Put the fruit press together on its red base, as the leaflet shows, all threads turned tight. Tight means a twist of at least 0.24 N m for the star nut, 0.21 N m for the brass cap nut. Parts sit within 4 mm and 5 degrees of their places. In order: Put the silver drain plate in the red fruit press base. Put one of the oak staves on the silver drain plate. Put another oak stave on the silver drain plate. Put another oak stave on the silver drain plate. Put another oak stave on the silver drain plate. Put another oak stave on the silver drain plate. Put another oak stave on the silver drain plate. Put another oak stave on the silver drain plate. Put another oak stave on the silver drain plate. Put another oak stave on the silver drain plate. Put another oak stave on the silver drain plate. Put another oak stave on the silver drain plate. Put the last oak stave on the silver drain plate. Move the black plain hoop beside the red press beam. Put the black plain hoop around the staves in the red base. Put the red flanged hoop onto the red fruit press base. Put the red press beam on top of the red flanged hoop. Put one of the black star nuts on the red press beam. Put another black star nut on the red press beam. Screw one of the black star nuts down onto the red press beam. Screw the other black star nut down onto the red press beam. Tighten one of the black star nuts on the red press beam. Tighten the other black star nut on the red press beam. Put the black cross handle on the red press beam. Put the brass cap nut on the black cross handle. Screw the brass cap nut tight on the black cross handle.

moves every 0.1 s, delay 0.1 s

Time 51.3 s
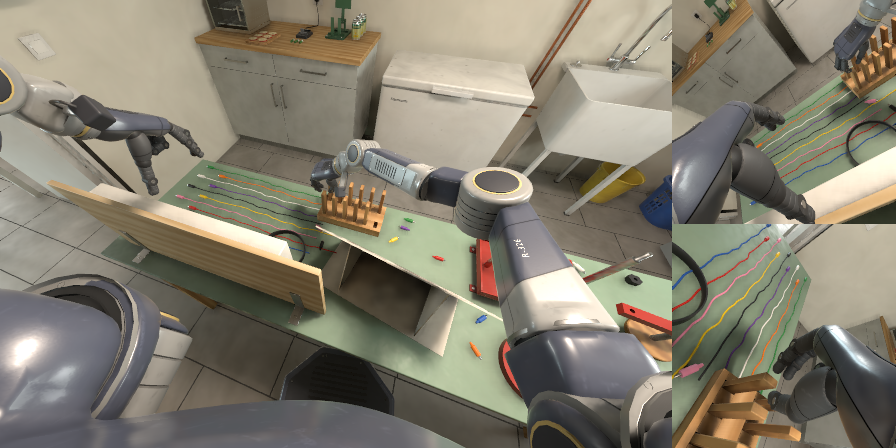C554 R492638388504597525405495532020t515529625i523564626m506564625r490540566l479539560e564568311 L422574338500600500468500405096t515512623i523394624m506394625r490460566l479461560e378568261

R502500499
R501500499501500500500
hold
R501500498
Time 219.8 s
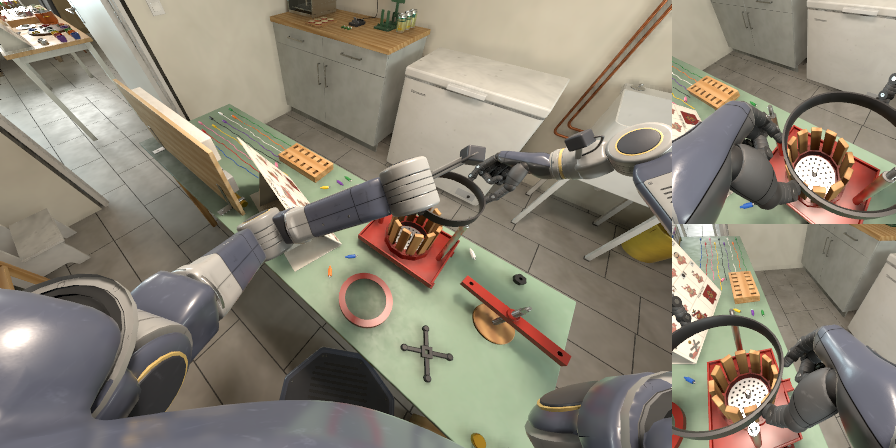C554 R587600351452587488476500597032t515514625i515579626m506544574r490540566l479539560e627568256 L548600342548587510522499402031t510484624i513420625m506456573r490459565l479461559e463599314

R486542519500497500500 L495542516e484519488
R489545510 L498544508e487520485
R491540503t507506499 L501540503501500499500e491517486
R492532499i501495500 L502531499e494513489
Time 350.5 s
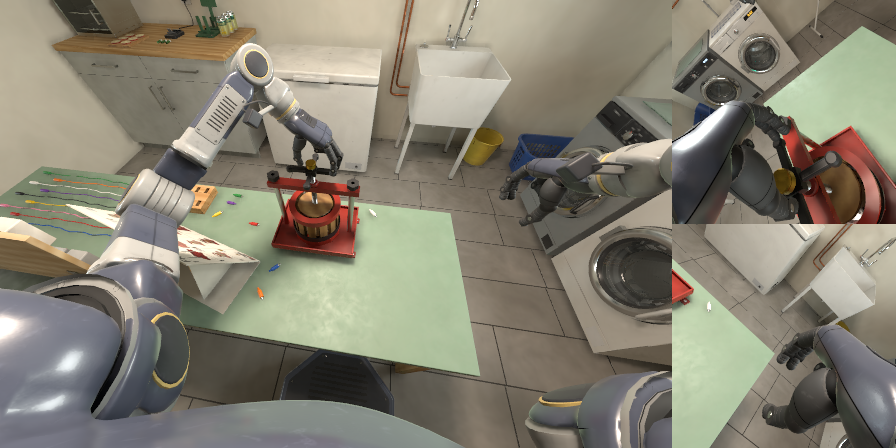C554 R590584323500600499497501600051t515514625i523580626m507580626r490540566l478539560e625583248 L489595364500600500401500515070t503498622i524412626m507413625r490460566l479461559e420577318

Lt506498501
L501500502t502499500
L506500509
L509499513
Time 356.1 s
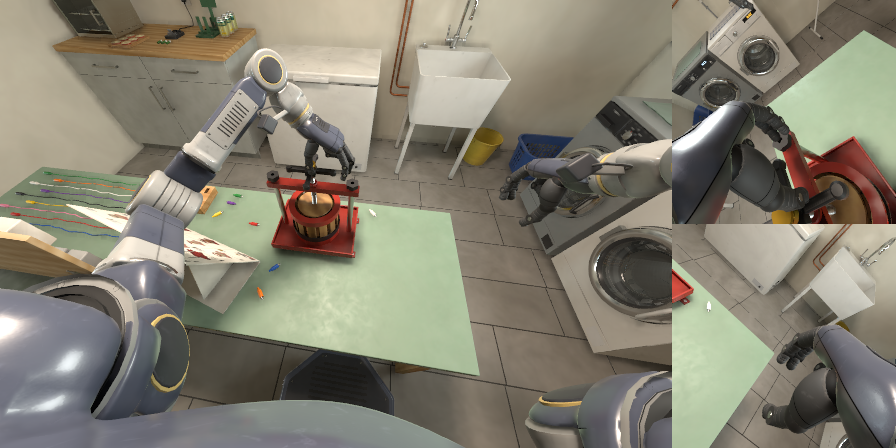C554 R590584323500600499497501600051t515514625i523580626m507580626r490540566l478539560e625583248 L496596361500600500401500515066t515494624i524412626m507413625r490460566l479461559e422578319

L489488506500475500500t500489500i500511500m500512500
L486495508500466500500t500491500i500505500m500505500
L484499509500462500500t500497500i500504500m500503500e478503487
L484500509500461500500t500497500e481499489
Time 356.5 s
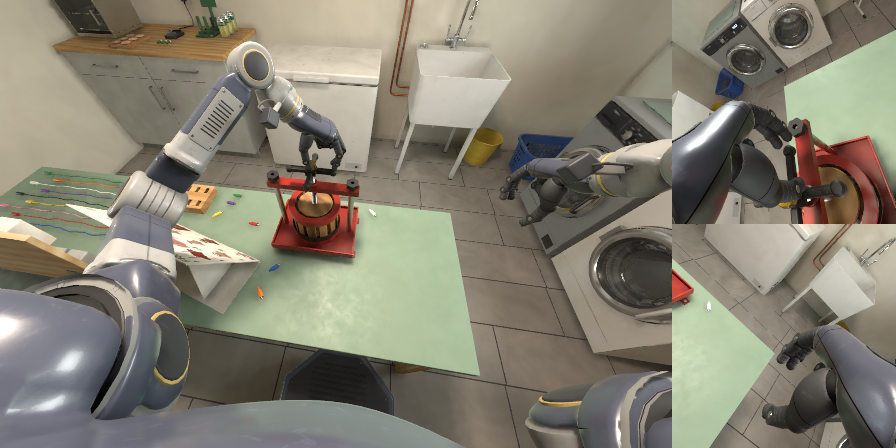C554 R590584323500600499497501600051t515514625i523580626m507580626r490540566l478539560e625583248 L492591364500600500402500480043t515482625i524424626m506425625r490460566l479461559e416577316

L485499509500462500500t500494499i500505499m500505499
L487500509500465500500t500499500i500501500m500501500
L490507506500475500500m500499500
L494513502500486500500t500498500i500503500m500503500
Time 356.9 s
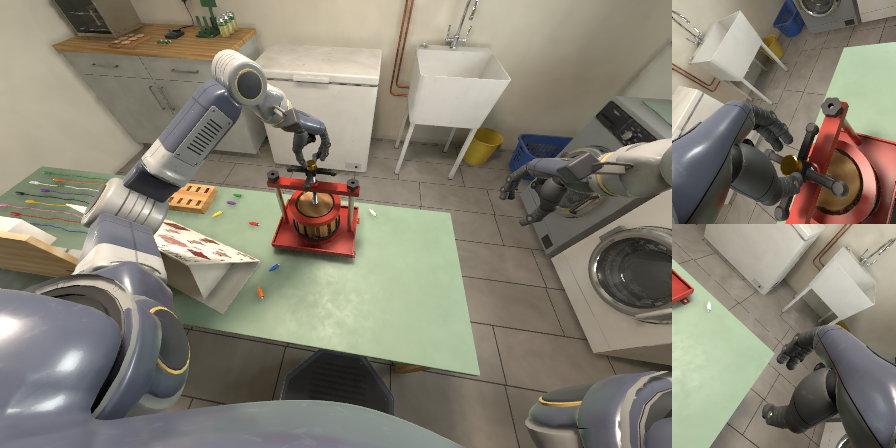C554 R590584323500600499497501600051t515514625i523580626m507580626r490540566l478539560e625583249 L485591368500600499428500430034t515478624i524428625m506429625r490460566l479461559e410576312

L497510500500493500500t500496500i500505500m500504500
Lt500495500i500505500m500504500
L500500499t500496500i500505500m500504500
Lt500496500i500505500m500504500
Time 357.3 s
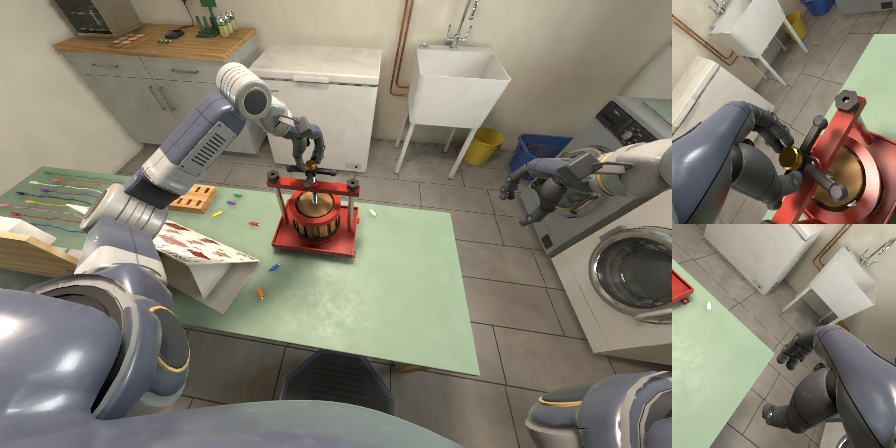C554 R590584323500600499497501600051t515514625i523580626m507580626r490540566l478539560e625583248 L484595369500600499439500421029t515475624i524432625m506432625r490460566l479461559e409578311

Lt500496500i500506500m500504500
Lt500496500i500500499m500504500
Lt500501500i500500499m500504500
Lt500494498i499506498m500502499
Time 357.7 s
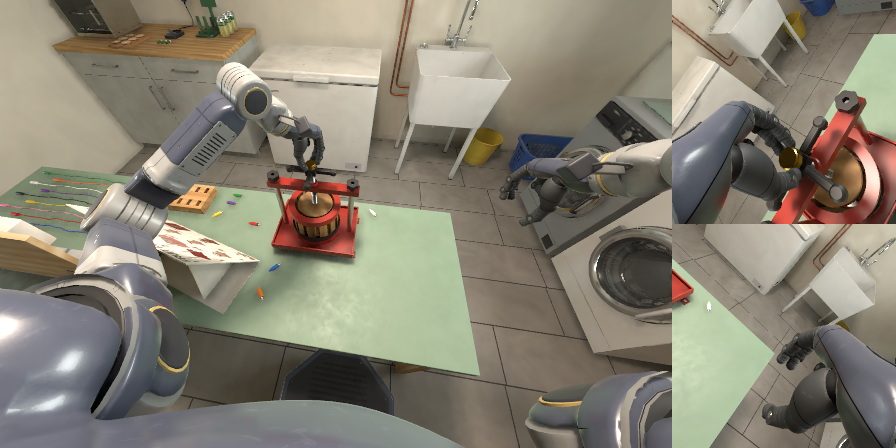C554 R590584323500600499497501600051t515514625i523580626m507580626r490540566l478539560e625583248 L484595369500600499438500421022t515472625i524435626m506436625r490460566l479461559e409578311

Lt501481494i498513497m500507496r500500498l500499498
Lt502474491i498515496m500511495r500500497l501500497
Lr500500497l501500497
Lr500500497l501499497
Li498514496r500500497l501500497
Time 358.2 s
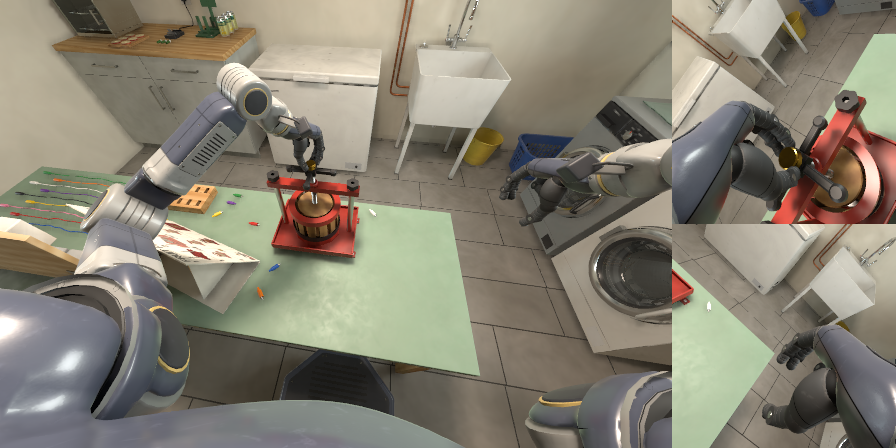C554 R590584323500600499497501600051t515514625i523580626m507580626r490540566l478539560e625583248 L484595369500600499438500421019t515470624i524436625m507437624r490460563l479461557e409579311

Lr500500497l500500498
Lm499510496r500500497l500500498
hold
Lr500499498l500499498
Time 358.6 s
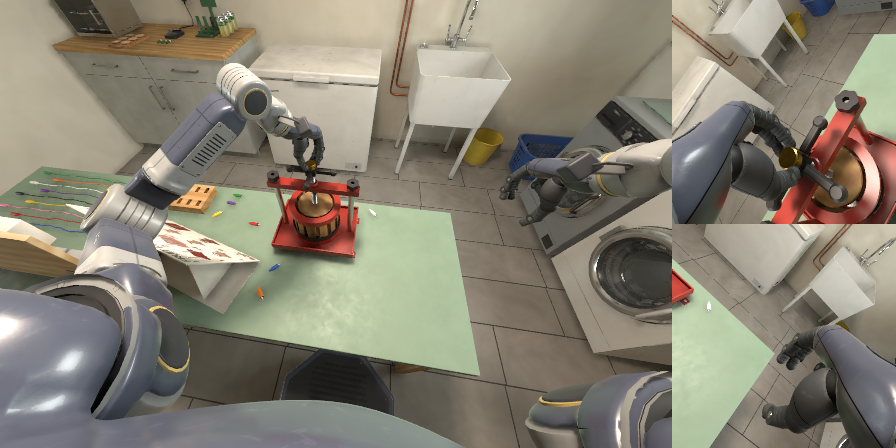C554 R590584323500600499497501600051t515514625i523580626m507580626r490540566l478539560e625583248 L484595369500600499438500421019t515470624i524436626m506437625r491460559l479461553e409579311

L499499499500502500500
L499499499500508500500
L499499499500514500500t503476492r499499499l500499499
L500499499500517500500e500498501
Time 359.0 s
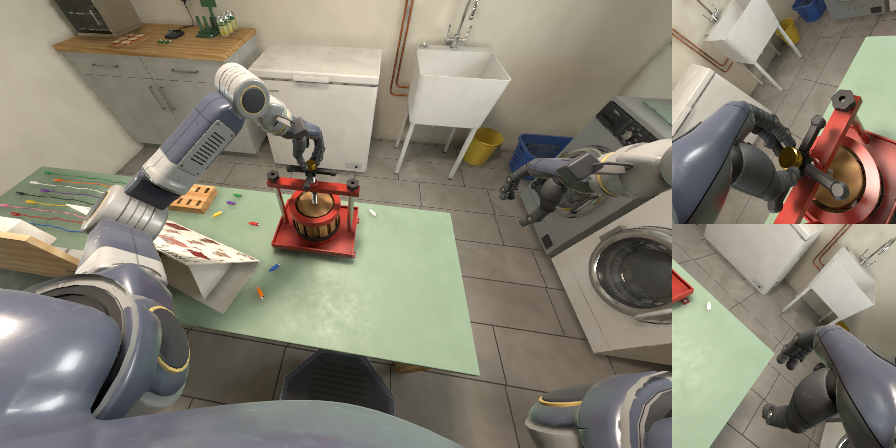C554 R590584323500600499497501600051t515514625i523580626m507580626r490540566l478539560e625583248 L484595369500600499432500426018t515470624i524436626m506438625r491459557l479460552e409579311

L500499499500518500500
L499499499500518500500r500499499l500499500
L500499498500518500500
L500499498501517500500
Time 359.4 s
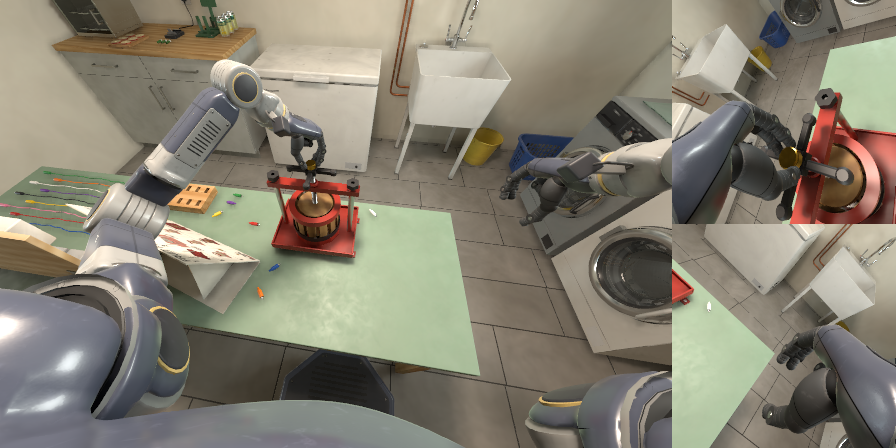C554 R590584323500600499497501600051t515514625i523580626m507580626r490540566l478539560e625583248 L484595369500600499415500447018t516470624i525436626m506438625r490458556l478458551e409579311

L500499498500517500500
L500499498500518500500t503475491i497515495r500499499
L500499499500518500500t503472489i497517494m500511495
L500499498500518500500t503469487i497519493m500513494
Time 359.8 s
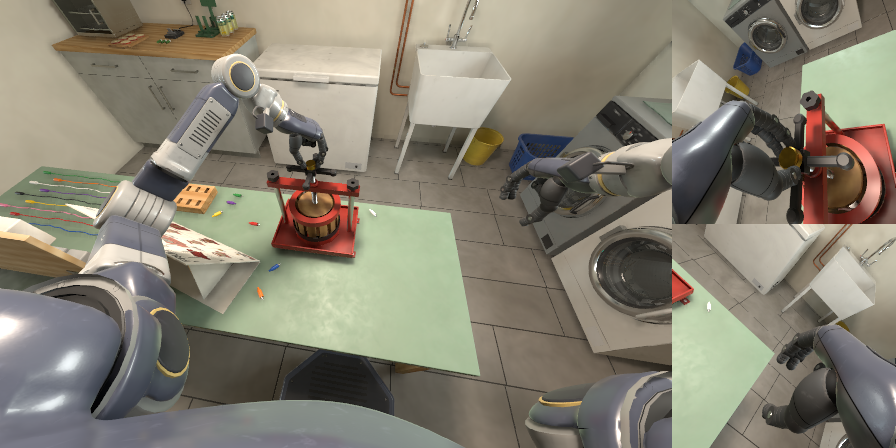C554 R590584323500600499497501600051t515514625i523580626m507580626r490540566l478539560e625583248 L484595369501600500404501471018t517470624i524436626m506438625r490457556l478458551e412579313

L500499498500518500500t502467485e509493507
L500498498500518500500i496520493
L500498497500517500500
L500498497501510500500t500468486m499513493
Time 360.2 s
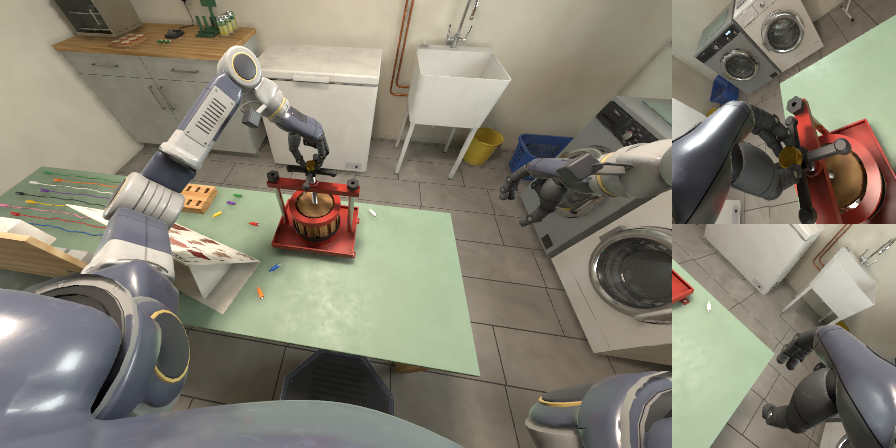C554 R590584323500600499497501600051t515514625i523580626m507580626r490540566l478539560e625583248 L484595369501600499400501498017t519469624i525435626m506438625r490457556l478458551e416577316

hold
L500498497500501501500
Lt498469486i497521492
hold
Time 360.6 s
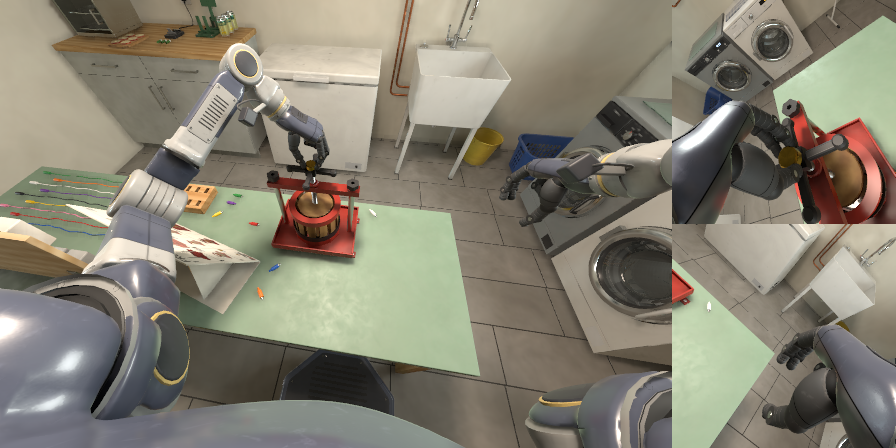C554 R590584323500600499497501600051t515514625i523580626m507580626r490540566l478539560e625583248 L484595369501600500400501504017t519469624i524435626m505439624r490457556l478458551e417576317

Lt498476491i498516495m501510496
Lt499492498i499505499m500503499
Lt500501500i499499500m500499500
Lt500502500i499498500m500498500
Lt500502500i500497500m500496500
Lt500503500i500496500m500496500
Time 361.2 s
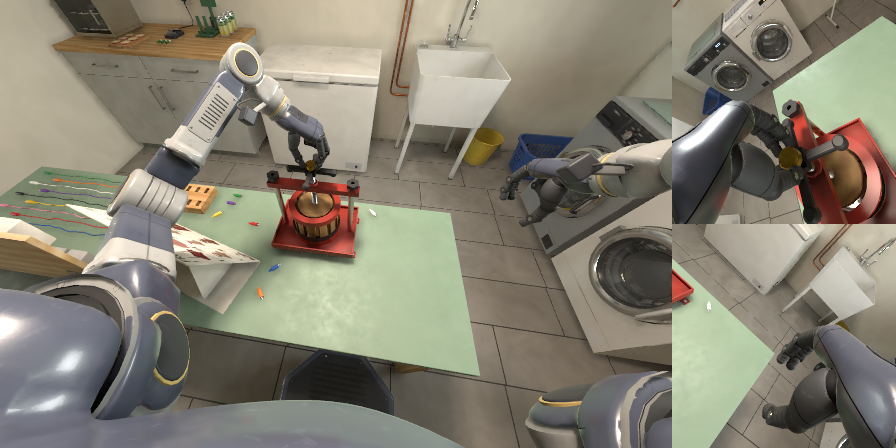C554 R590584323500600499497501600051t515514625i523580626m507580626r490540566l478539560e625583248 L484595369501600500400501504022t519472624i524434626m504437625r490457556l478458551e417576317

Lt498508500i500493500m501490500r500502504l501502502
Lt497508499i500495499l500501503
Lt497505500m501495500r500502507l501502505
Lt498501500r500500504l500501503
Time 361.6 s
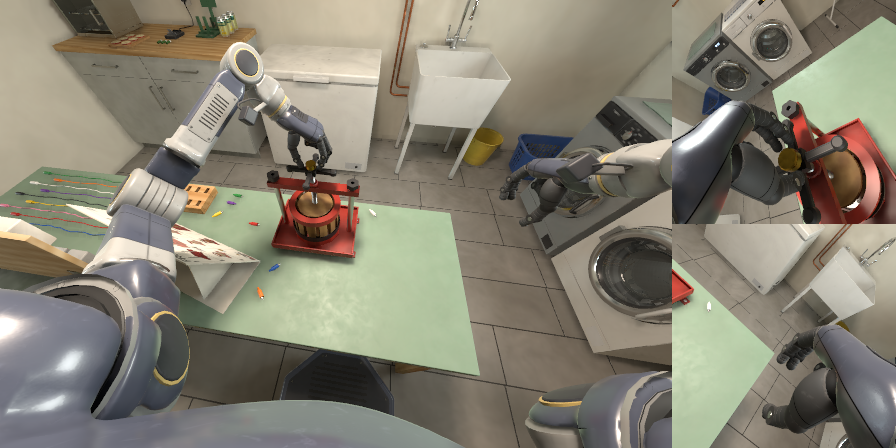C554 R590584323500600499497501600051t515514625i523580626m507580626r490540566l478539560e625583248 L484595369500600500400500504036t517479624i524427626m505427625r490459559l478459553e418576317

Lm501500500r500500502
Lr500500502l500500502
hold
Lr500500502
L499500499500498500500r500500502l500500502
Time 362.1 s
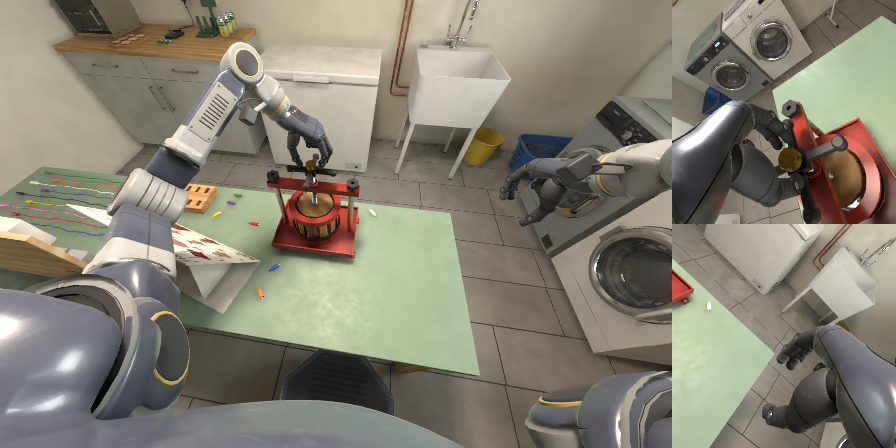C554 R590584323500600499497501600051t515514625i523580626m507580626r490540566l478539560e625583248 L484595369500600500400500504038t516480624i524427625m506426625r490459564l478460558e418576317

L499500499500491500500
L499499499500483500500
L499499498500474500500l501500501e485505490
L499500498500468500500
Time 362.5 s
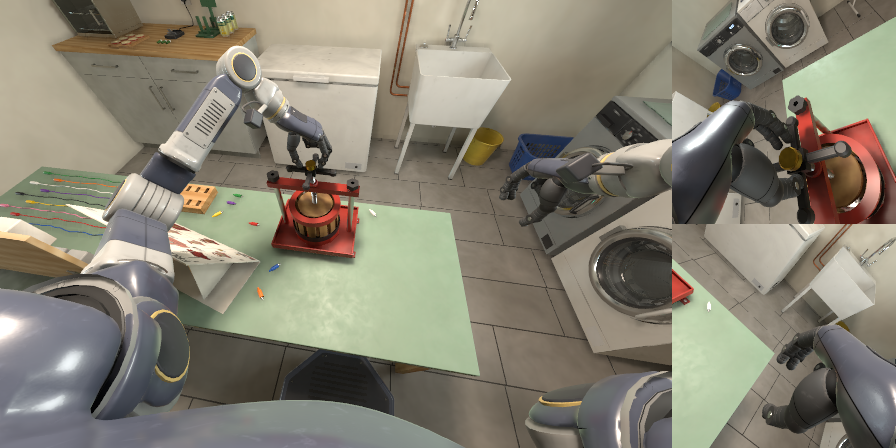C554 R590584323500600499497501600051t515514625i523580626m507580626r490540566l478539560e625583248 L484595369500600499401500485038t516480624i524427625m506426625r490459566l478461559e415577316

L499499499500466500500
L500499499500468500500
L500499499500475499500e492498495
L500500499500482499500t499496500i500503500m500503500
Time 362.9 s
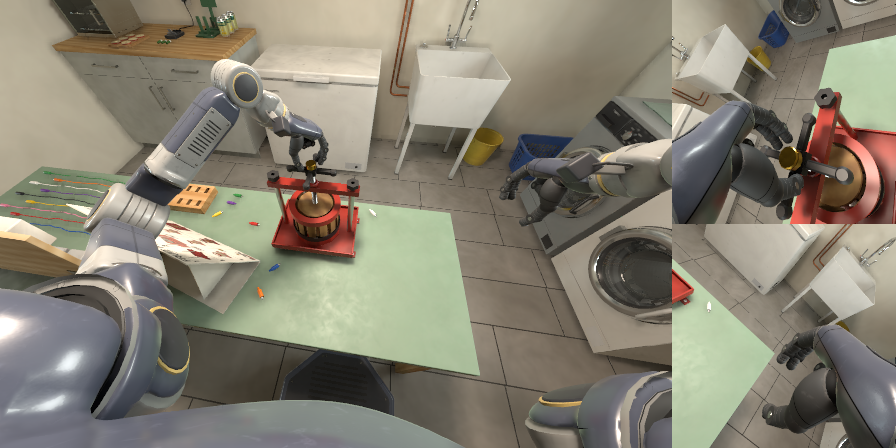C554 R590584323500600499497501600051t515514625i523580626m507580626r490540566l478539560e625583249 L484595369500600499419500441038t516480624i524427625m506426625r490459566l479461560e410579312

L499500499500490500500i500504500m500504500
Lt500496500i500504500m500504500
Lt500496500i500504500m500504500
Lt500496500i500504500m500504500
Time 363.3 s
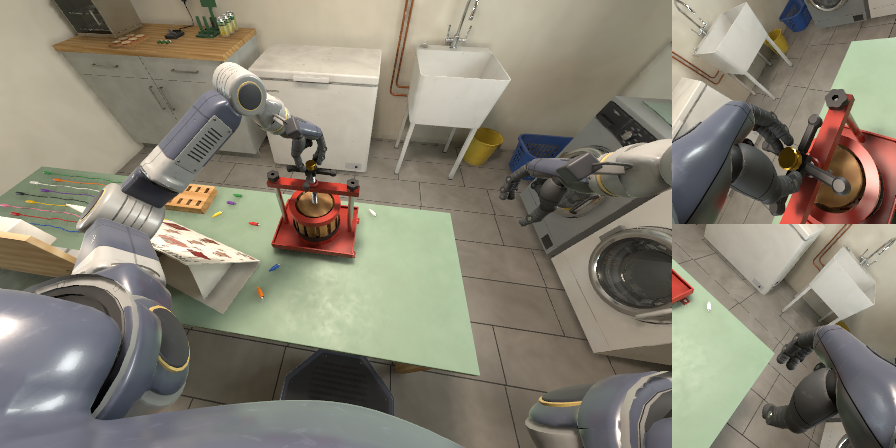C554 R590584323500600499497501600051t515514625i523580626m507580626r490540566l478539560e625583249 L484595369501600499427500431030t515476624i524431625m506431625r490459566l479461560e408578311

Lt500496500i500504500m500504500
Lt500496500i500504500m500504500
Lt500499500i500505500m500504500
Lt500495499i500502500m500502500
Lt502482494i499508497m500507497r500500498l500500498
Lt503469488i498514495m499513494r500500497
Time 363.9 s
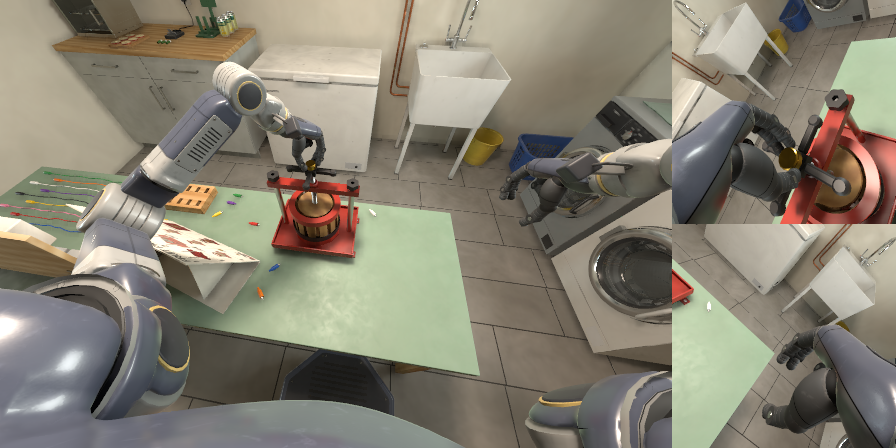C554 R590584323500600499497501600051t515514625i523580626m507580626r490540566l478539560e625583248 L484595369501600499427500432022t515473624i524435626m506435625r490459566l479461560e408578311

Lt504467486i497516494m499515493l500500497
Lt504467486i497517494m499516493r500500497
Lr500500497l501499498
Lt503468486r500500497l501499498
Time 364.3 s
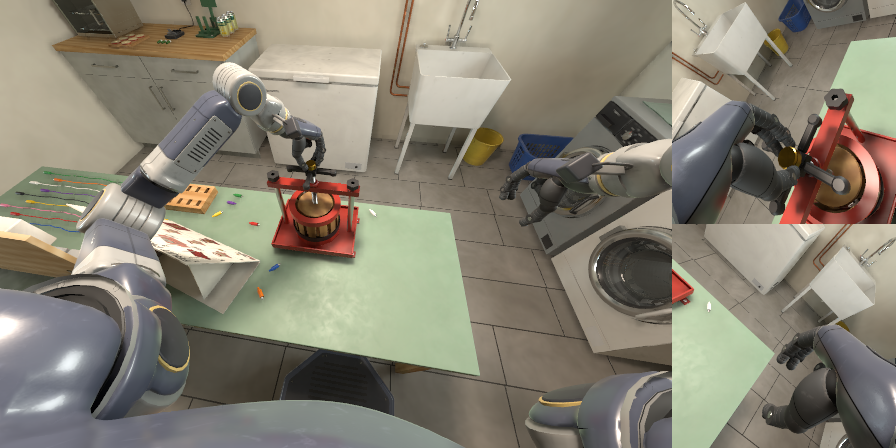C554 R590584323500600499497501600051t515514625i523580626m507580626r490540566l478539560e625583249 L484595369501600499427500432018t515469624i524436625m505437624r490459563l479461557e408578311

Lm500514494r500500497l500499498
hold
Lr500499497l500500498
L500498499500501500500
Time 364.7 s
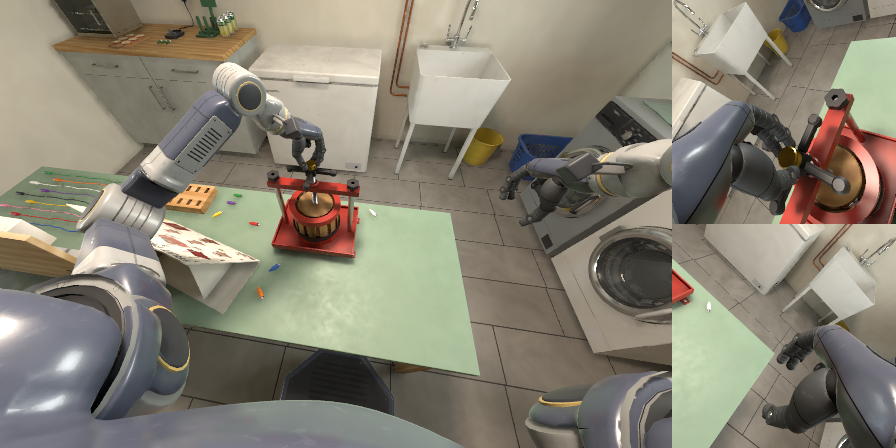C554 R590584323500600499497501600051t515514625i523580626m507580626r490540566l478539560e625583249 L484595369501600499427500431017t516469624i524436625m505438624r490459559l479459554e408578311

L500498499500508500500l500499498
L500498499501515500500r499499499l500499498
L500498499501517500500
L500498499500518500500
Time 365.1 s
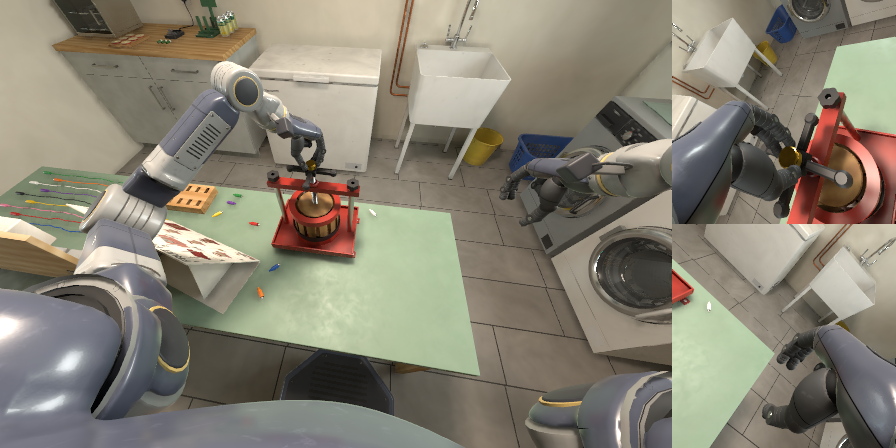C554 R590584323500600499497501600051t515514625i523580626m507580626r490540566l478539560e625583248 L484595369501600500418500443017t518469624i524436625m505438624r490458557l478458552e409578311

L501498498500518500500
L501498498500518500500t498468486i497518493m501512494r500499499
L501498498500518500500
L501498498500518500500t496468486
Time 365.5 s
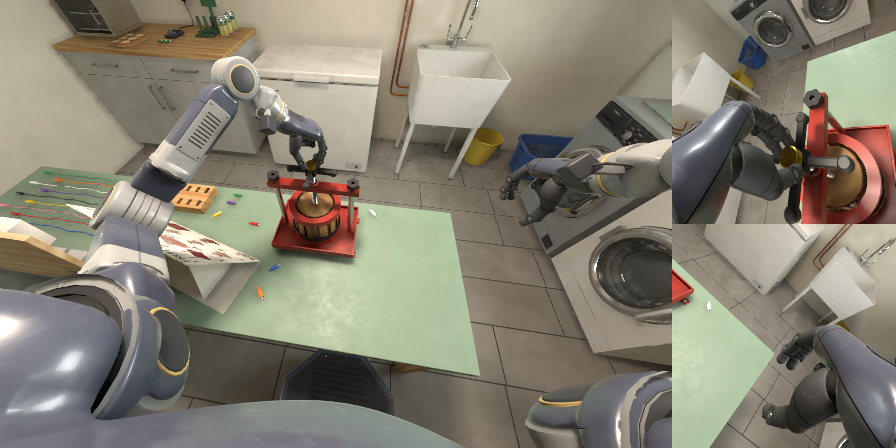C554 R590584323500600499497501600051t515514625i523580626m507580626r490540566l478539560e625583248 L484595369500600500406500466017t520470624i524436625m505439624r490457556l478458551e411578312

L500498498500518500500e508493507
L500498498500518500500t494468486
L500498498500518500500
L500498498500519500500t492468486
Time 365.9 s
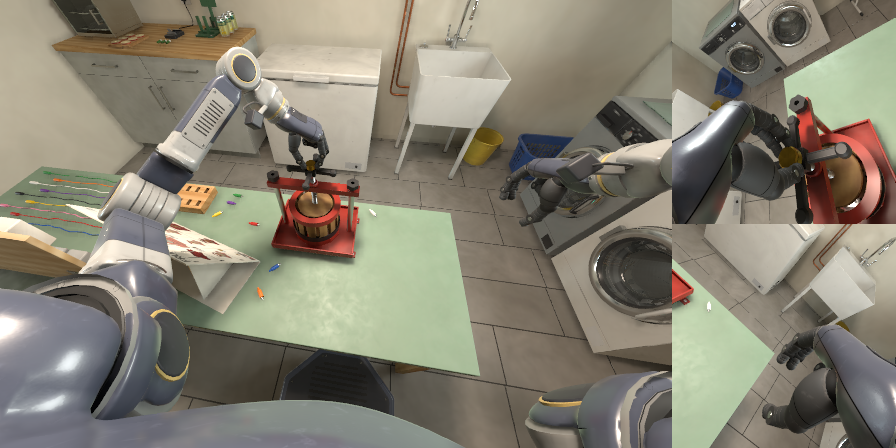C554 R590584323500600499497501600051t515514625i523580626m507580626r490540566l478539560e625583248 L484595369500600500400500492017t521469624i524436625m505439624r490457556l478458551e414576315

L500498498500519500500
L500498498500517500500
L500498497500511500500
hold
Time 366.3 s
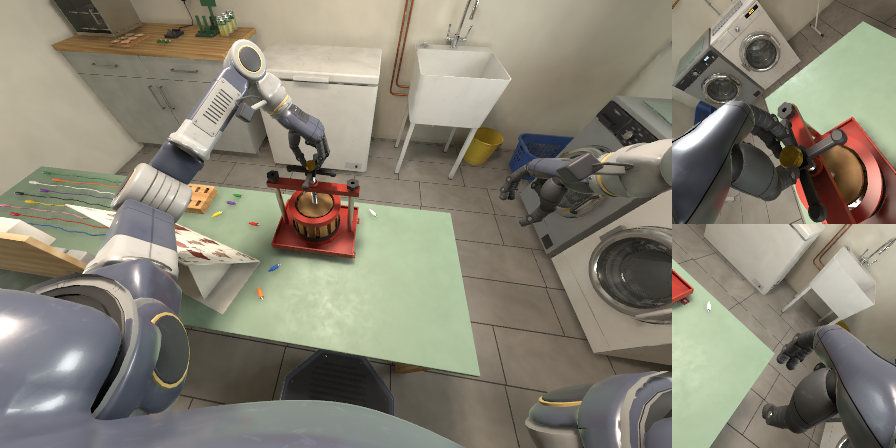C554 R590584323500600499497501600051t515514625i523580626m507580626r490540566l478539560e625583248 L484595369500600499401500517017t514469624i524435625m506440624r490457556l478458551e420574318

hold
Lt498476491i498515495m500508496
L500498496500501500500t499492498i499505499m500503499
Lt500501500i500499500m500499500
Lt500502500i500498500m500498500
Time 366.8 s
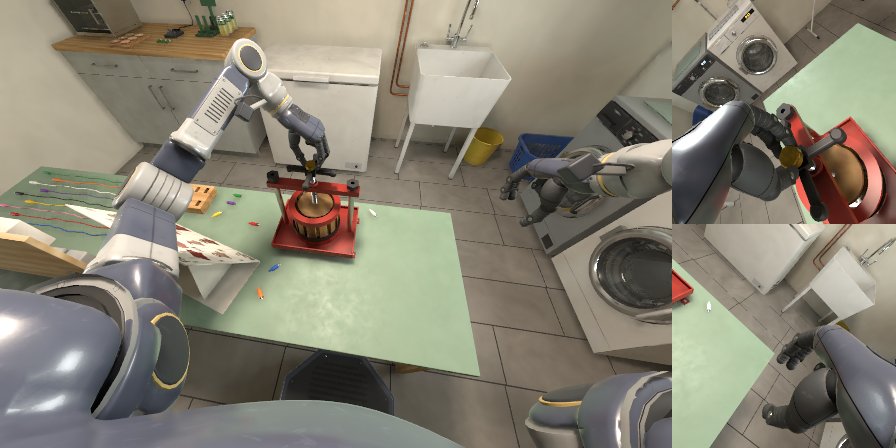C554 R590584323500600499497501600051t515514625i523580626m507580626r490540566l478539560e625583248 L484595369501600500402501518018t514470624i523434625m505440624r490457556l478458551e420574319

Lt500502500i500497500m500496500
Lt500502500i500496500m500496500
Lt501508500i500493500m501490500r500502504l500500503
Lt501508500i500496500r500501504l500501503
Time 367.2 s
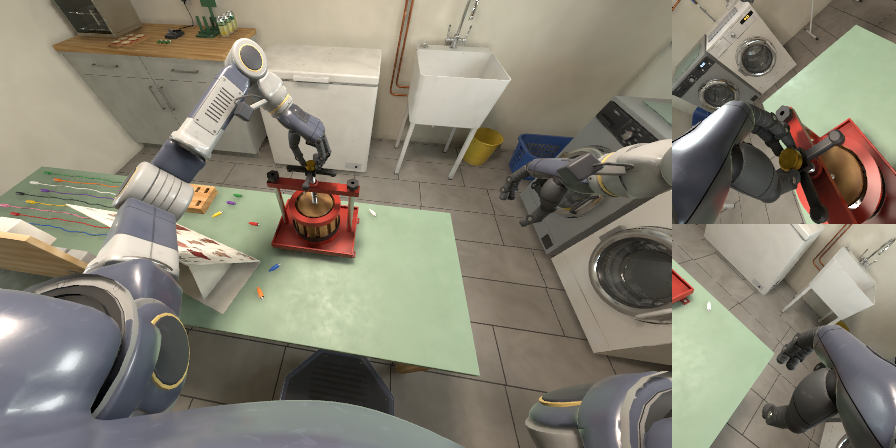C554 R590584323500600499497501600051t515514625i523580626m507580626r490540566l478539560e625583248 L484595369501600500402501519026t514474624i523431625m505435624r490457556l478458551e420574319

Lt501505500r500502507l501502506
Lm500498501l500501503
Lt500499500r500501505l500500503
Lr500500502l500500502
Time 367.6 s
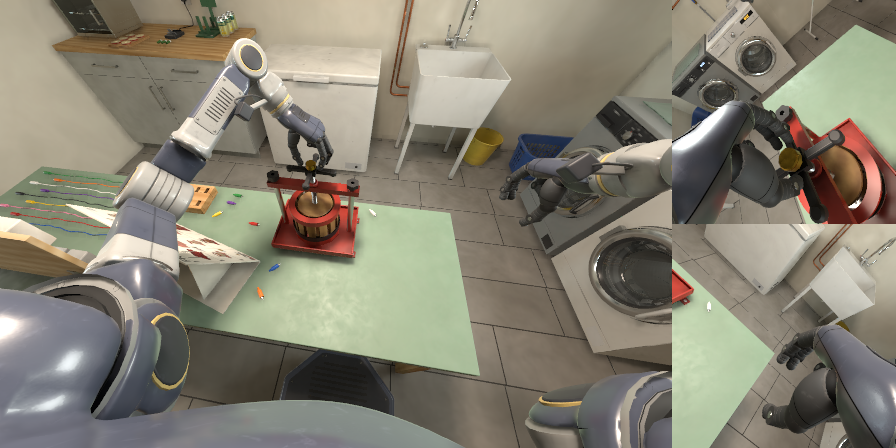C554 R590584323500600499497501600051t515514625i523580626m507580626r490540566l478539560e625583248 L484595369500600500402500519039t515481624i523427625m506427625r490460563l478460556e421574319

Lr500500502
hold
L499499499500498500500l500500501
L499499499500490500500
